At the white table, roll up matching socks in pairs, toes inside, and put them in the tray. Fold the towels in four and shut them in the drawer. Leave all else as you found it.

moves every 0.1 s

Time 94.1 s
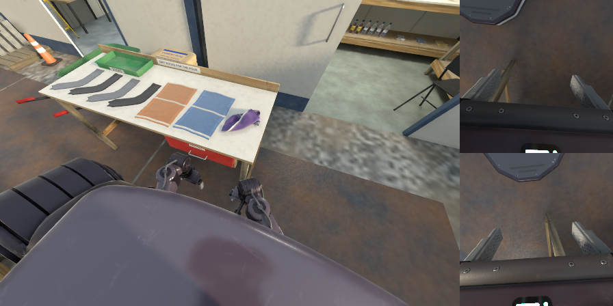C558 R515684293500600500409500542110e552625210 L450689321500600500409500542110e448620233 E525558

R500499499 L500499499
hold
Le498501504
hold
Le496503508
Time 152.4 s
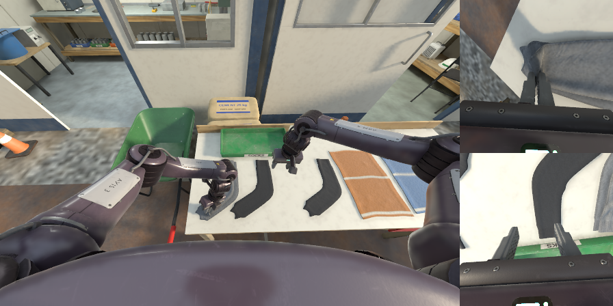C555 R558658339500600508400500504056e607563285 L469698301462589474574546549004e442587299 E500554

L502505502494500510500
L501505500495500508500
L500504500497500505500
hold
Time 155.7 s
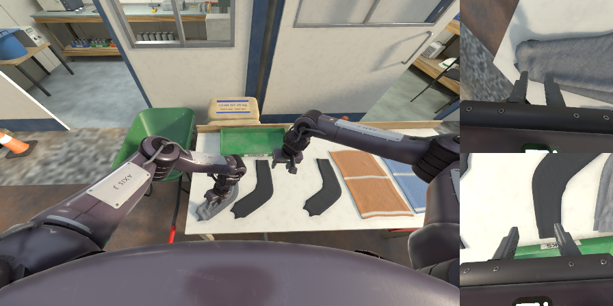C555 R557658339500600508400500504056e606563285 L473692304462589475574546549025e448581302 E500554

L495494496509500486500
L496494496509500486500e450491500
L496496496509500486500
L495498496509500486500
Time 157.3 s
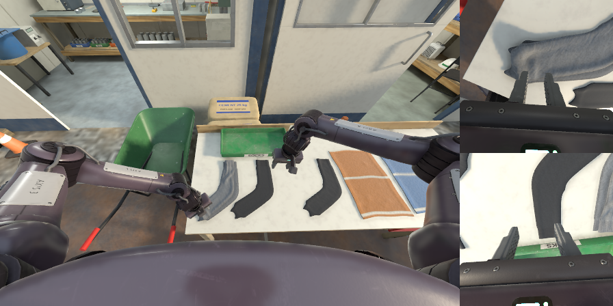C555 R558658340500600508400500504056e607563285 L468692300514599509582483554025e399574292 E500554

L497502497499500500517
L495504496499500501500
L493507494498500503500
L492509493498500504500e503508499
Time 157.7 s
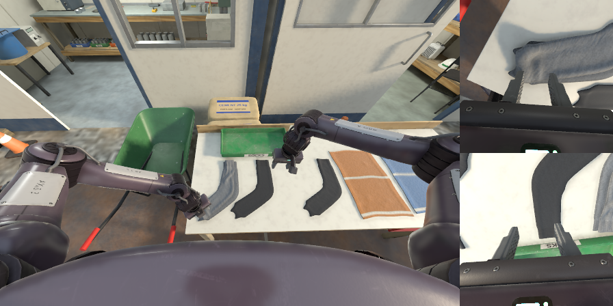C555 R558658340500600509400500504056e607563285 L466694299512599508583486555042e400575292 E500554

L492510494498500503500e501510496
L493511494498500503500e501510496
L496511496
L498512498
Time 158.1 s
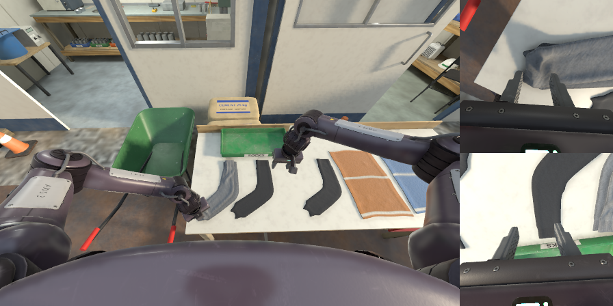C555 R558658340500600509400500504056e607563285 L464699297508600505583491555042e401580290 E500554

L500511499
L501508499
hold
hold
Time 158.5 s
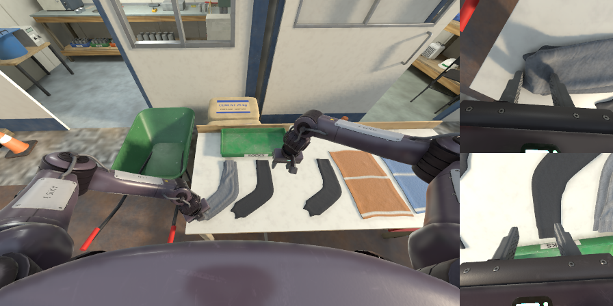C555 R558658340500600508400500504056e607563285 L464703297508600505583491555042e402582290 E500554

hold
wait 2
L500500500
hold
hold
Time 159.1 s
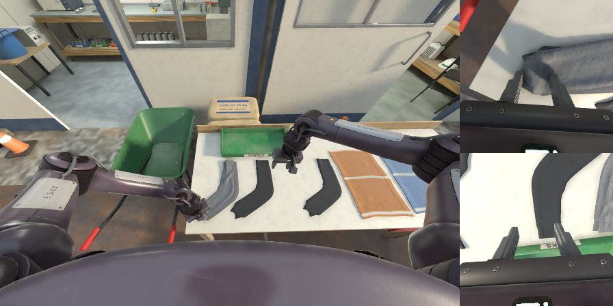C555 R558658340500600509400500504056e607563285 L464703297508600505583491555042e402582290 E500554

hold
L500500499
L500501499
L500502499
hold
L500501499
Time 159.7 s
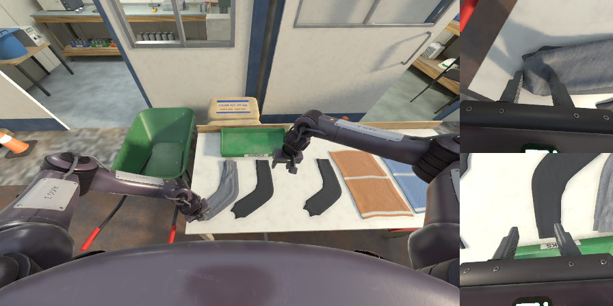C555 R558658340500600509400500504056e607563285 L464703297508600505583491555042e402582290 E500554

L500502500
hold
hold
hold
L500501499500500500490
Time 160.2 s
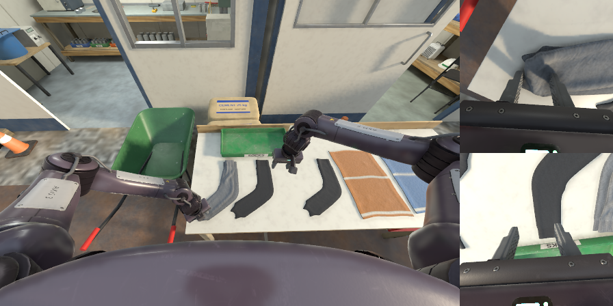C555 R558658340500600509400500504056e607563286 L464704297508600505583491555042e403582290 E500554

L500501499500500500490
L500502499500500500490
hold
L500501500501500500490
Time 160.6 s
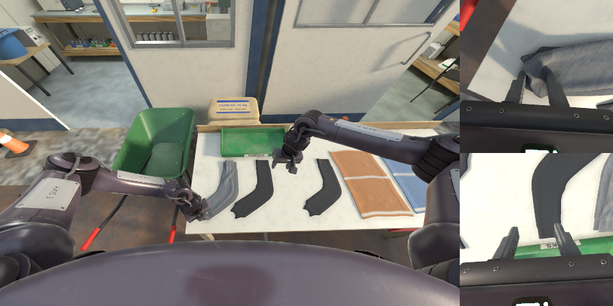C555 R558658340500600509400500504056e607563286 L464704297507600504583491555029e403583291 E500554

L499501500501500500490
L499501499500500500490
L499501499500500500490
L499502499500500500493
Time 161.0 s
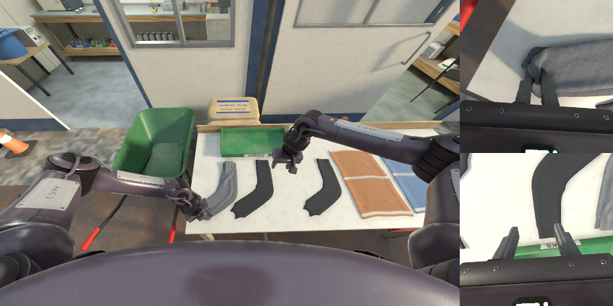C555 R558658340500600508400500504056e607563286 L464704297508600505583491555007e403583290 E500554

L499502498500500500494
hold
hold
hold
L499501498
hold
L499502499
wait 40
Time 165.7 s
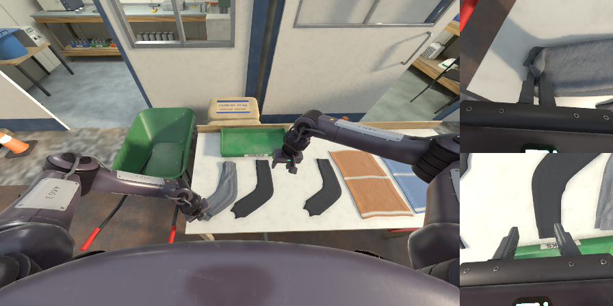C555 R558658340500600509400500504056e607563286 L464704298508600505583491555006e403583290 E500554

Le499504497
Le494511489
L499502498e490517481
Le489520477
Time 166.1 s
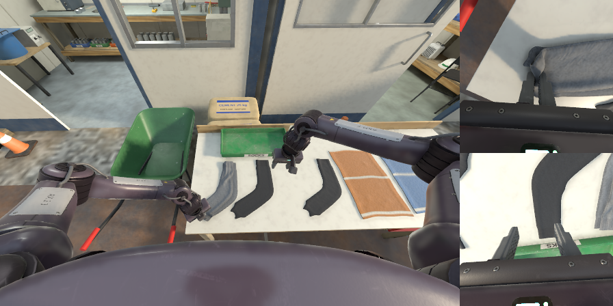C555 R558658340500600509400500504056e607563286 L464704297508600505583491555006e400586286 E500554

Le491520476
Le493519476
Le495519476
Le496519476
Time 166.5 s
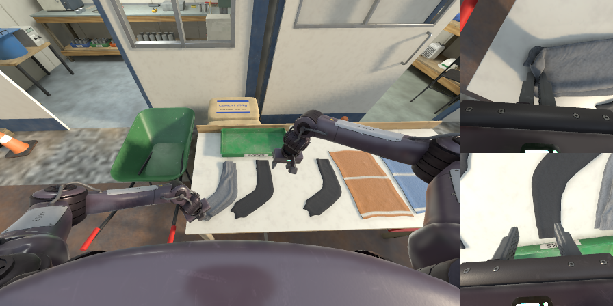C555 R558658340500600508400500504056e607563286 L464704298508600505583491555006e396594275 E500554

Le498518476
Le500518476
Le502517476
Le503517476
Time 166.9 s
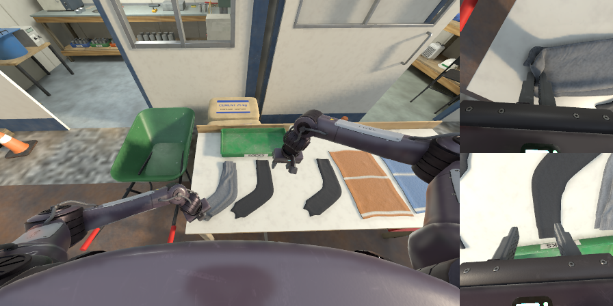C555 R558658340500600509400500504056e607563286 L464704298508600505583491555006e395602265 E500554

Le505517475
Le507517475
L499502498500500500500e509516475
Le510516474
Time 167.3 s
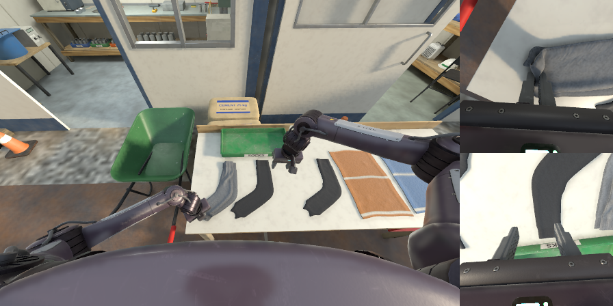C555 R558658340500600509400500504056e607563286 L464704298508600505583490555006e397609254 E500554

Le512516474
Le514515475
Le516514475
Le518514475
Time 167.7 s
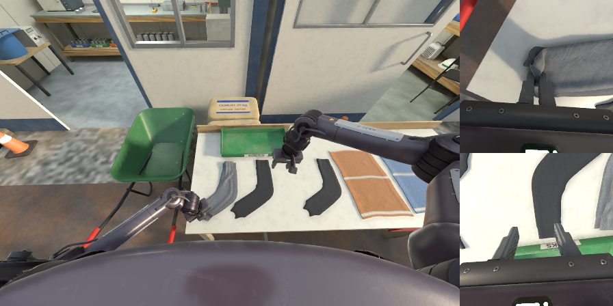C555 R558658340500600509400500504056e607563286 L464704298508600505583490555006e403615242 E500554

Le520513475
Le521511475
Le522510477
Le523509478
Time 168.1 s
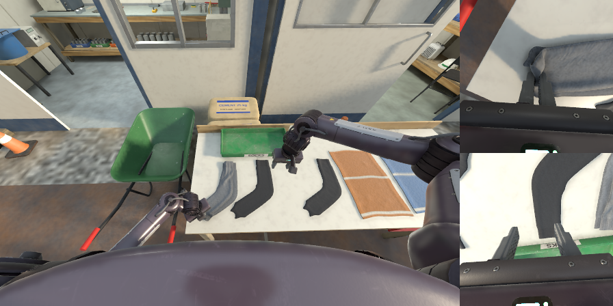C555 R558658340500600509400500504056e607563286 L464704298508600505583490555006e411619231 E500554

Le523508479
L499501498e521505483
L499499498499500501500e515503491
L499495499499500502500e510503498
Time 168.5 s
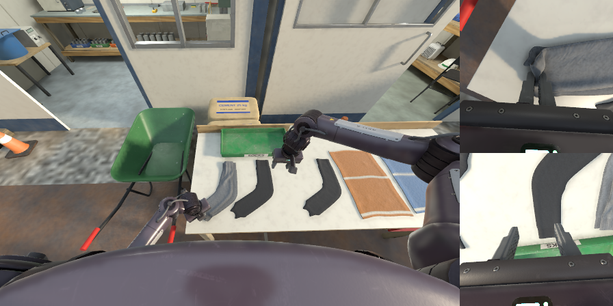C555 R558658340500600509400500504056e607563286 L464703298507600504583492555006e419622223 E500554

L500490500499500504500
L502487501498500505500
L503486502496500506500
L505487503494500508500
